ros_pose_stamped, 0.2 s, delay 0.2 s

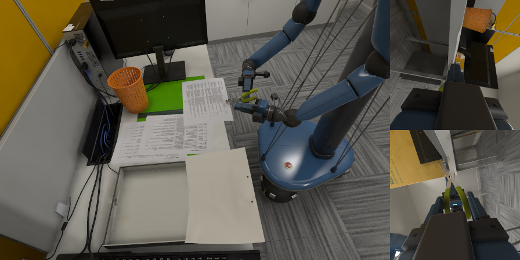R 351 68 743, 8 100 -1, -3 -1 -100, 60. L 389 155 754, 94 -33 -6, 5 -2 100, 0. Base. Camera 402 849 1436, 18 -62 -76, -98 -14 -11
right_pose: {position: {x: 0.3508, y: 0.0683, z: 0.7434}, orientation: {x: -0.709, y: 0.036, z: -0.017, w: 0.704}}
right_gripper: {position: 0.0597}
left_pose: {position: {x: 0.3889, y: 0.1547, z: 0.7541}, orientation: {x: 0.592, y: 0.420, z: 0.400, w: 0.559}}
left_gripper: {position: 0.0000}
base: {forward: 0.0000, left: 0.0000, turn_left: 0.000}

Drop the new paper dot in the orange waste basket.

right_pose: {position: {x: 0.3508, y: 0.0683, z: 0.7435}, orientation: {x: -0.708, y: 0.036, z: -0.017, w: 0.705}}
right_gripper: {position: 0.0588}
left_pose: {position: {x: 0.3896, y: 0.1497, z: 0.7745}, orientation: {x: 0.667, y: 0.372, z: 0.406, w: 0.502}}
left_gripper: {position: 0.0004}
